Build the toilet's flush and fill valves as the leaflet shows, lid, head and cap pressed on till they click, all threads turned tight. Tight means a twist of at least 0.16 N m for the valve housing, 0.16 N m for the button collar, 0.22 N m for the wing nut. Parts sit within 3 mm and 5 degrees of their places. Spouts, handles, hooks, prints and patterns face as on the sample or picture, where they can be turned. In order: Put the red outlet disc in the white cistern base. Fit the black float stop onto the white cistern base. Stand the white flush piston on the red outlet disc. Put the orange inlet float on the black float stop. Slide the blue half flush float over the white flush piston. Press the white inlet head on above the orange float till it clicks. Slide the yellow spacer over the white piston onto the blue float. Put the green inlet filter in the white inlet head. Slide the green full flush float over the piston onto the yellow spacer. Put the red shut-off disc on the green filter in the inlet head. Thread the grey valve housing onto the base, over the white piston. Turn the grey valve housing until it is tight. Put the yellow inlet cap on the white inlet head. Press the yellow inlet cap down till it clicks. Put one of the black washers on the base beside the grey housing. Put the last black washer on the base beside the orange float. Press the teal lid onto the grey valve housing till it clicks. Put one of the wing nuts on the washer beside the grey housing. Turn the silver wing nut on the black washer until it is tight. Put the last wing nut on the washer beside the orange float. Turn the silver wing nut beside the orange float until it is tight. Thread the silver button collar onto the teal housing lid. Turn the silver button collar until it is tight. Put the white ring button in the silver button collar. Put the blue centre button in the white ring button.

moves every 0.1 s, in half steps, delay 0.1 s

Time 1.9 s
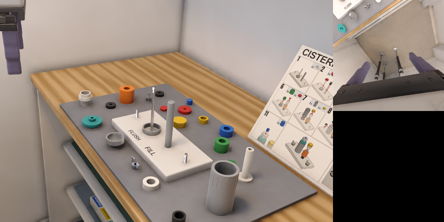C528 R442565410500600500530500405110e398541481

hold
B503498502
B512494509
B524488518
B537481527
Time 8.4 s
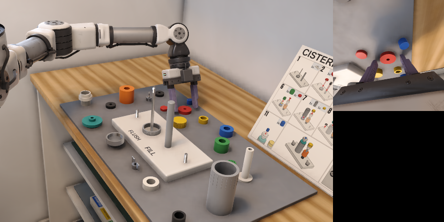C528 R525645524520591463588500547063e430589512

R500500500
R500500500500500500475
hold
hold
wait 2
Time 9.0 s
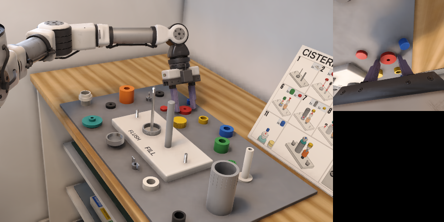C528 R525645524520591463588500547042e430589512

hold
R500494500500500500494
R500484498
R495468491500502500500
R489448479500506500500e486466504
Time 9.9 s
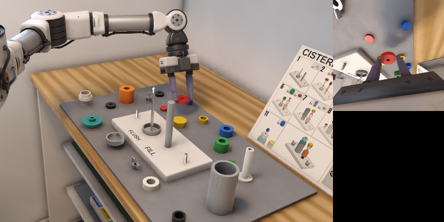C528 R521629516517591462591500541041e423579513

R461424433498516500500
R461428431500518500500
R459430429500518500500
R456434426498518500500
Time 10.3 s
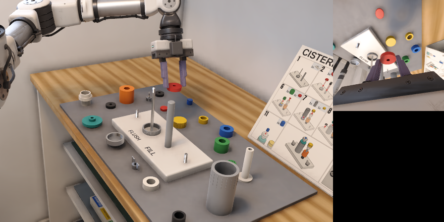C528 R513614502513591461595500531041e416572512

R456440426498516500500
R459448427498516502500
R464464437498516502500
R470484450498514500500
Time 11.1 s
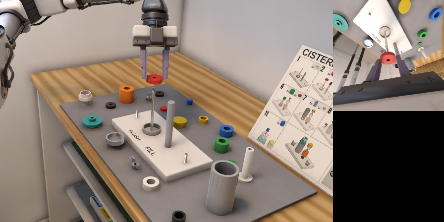C528 R501602481506591458599500514041e410568512

hold
R500500500
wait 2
R500506500
R502512500
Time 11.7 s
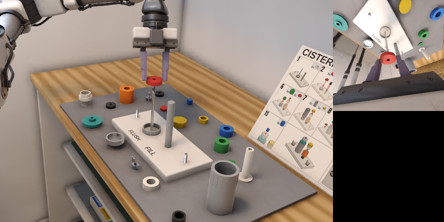C528 R501603481506591458599500514041e410569512

R502516500
R500516500
R500514500
R500510500
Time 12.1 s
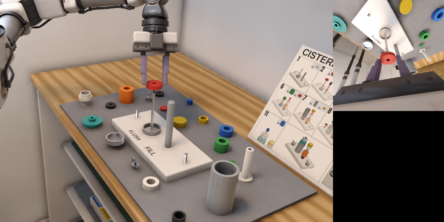C528 R501606481506591458599500514041e410570512

hold
hold
R500500500
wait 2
R500510500
R500524500
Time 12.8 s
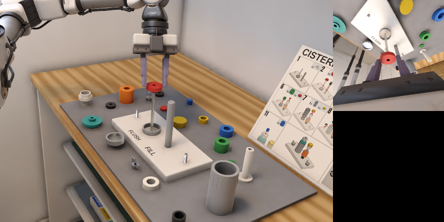C528 R501607481506591458599500514041e409571512

R500546500e494520503
R500562500e494524503
R500572500
R500574500
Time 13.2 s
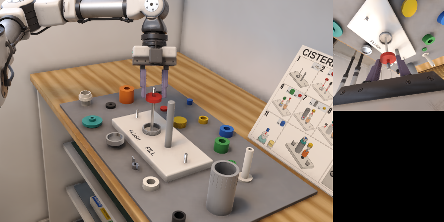C528 R501619481506591458599500514041e409576513

R500572500
R500570500
R500558500
R500544500500500500514
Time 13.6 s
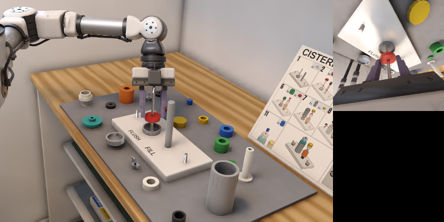C528 R501633481506591458599500514041e408583513

R500528500
R500516500
hold
R500502500
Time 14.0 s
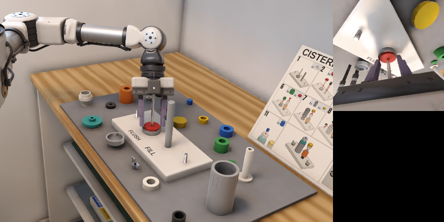C528 R501637481506591458599500514055e408585513

hold
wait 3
R500488500
R500474500
R500448498
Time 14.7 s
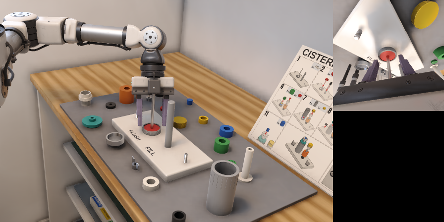C528 R501634481506591458599500514055e408584513

R501426494
R504408483
R508400471
R511406452
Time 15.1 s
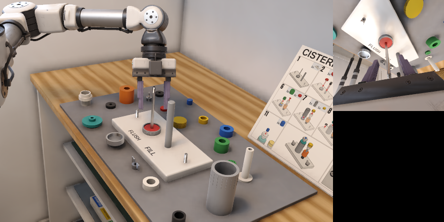C528 R502617478506591458599500514055e410575513

R514416435
R519438416e536456495
R522456404e542460494
R522478393e549468492
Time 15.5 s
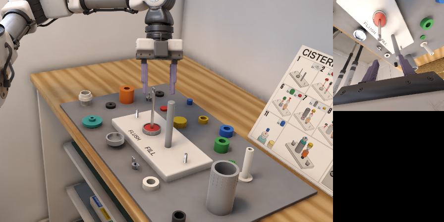C528 R506603463506591459599500514055e417566511

R524494391500500498493e555476492
R526510391e561484491
R524520393e567488488
R524530395e571490485
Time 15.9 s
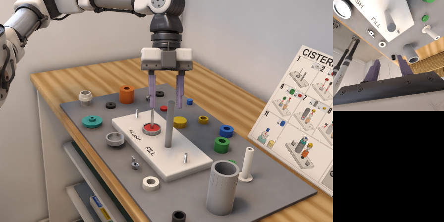C528 R511604440506591459599500514048e429562509

R523538399e570492483
R523544401
R522550404
R522556406
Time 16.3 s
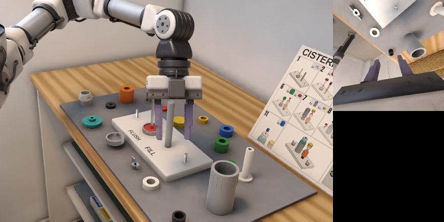C528 R515613420506591459599500514048e445561505

R521560410
R518564420
R516566431
R511560450
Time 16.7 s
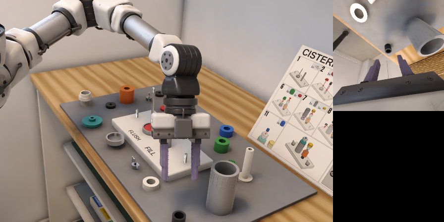C528 R519626403506591459599500514048e460562498

R507550469
R504534485
R503522493
hold
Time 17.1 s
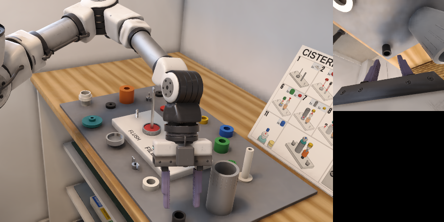C528 R520634399507591459599499514048e465565496

hold
hold
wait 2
R498510500
R496522501
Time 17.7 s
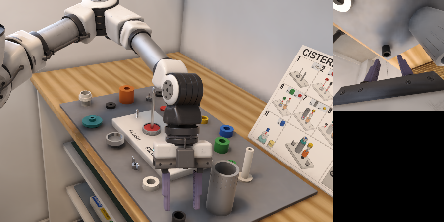C528 R520634399507591459599499514048e465566496

R496534501
R498538500
R498532502
R500520500
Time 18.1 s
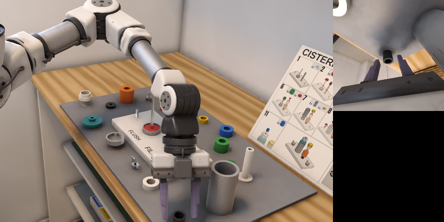C528 R519641399507591459599499514048e466569496

R500508500
hold
hold
R500500500500500502475
hold
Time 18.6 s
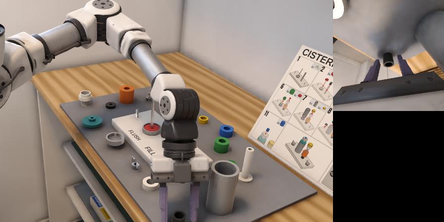C528 R519642399506591459599500514048e466569496

hold
hold
hold
hold
R500494502
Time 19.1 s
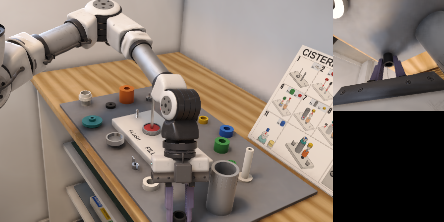C528 R519642399506591459599500514027e466569496

R500484502500502500495
R498468512500506500500
R497452531500510500500
R496440551500514500500
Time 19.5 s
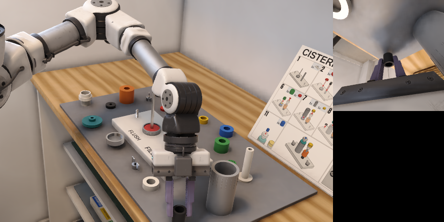C528 R519637402505591458599500511027e463567497

R492434568500520500500
R492432580500524500500
R491434586500526500500
R491438588500528502500
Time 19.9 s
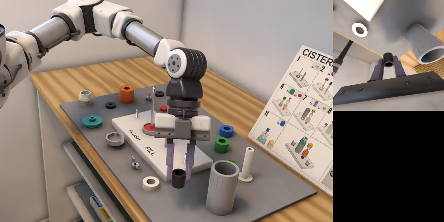C528 R518623417499591458600499495027e452566503

R491442588500528502500
R492444590500528500500
R490446593500530500500
R490450595500530500500
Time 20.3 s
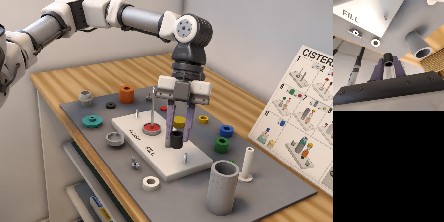C528 R516611435490591459597499476027e445567506

R491452597500530502500
R490456595500528502500e484488502
R492462590502528500500
R492474580502524500500e490484500
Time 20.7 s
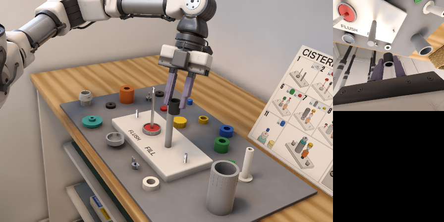C528 R514602455482591461590499457027e441565507

R494486564502520502500e490476498
R496498543500514502500e491472495
R497506523
R500508510502502500500
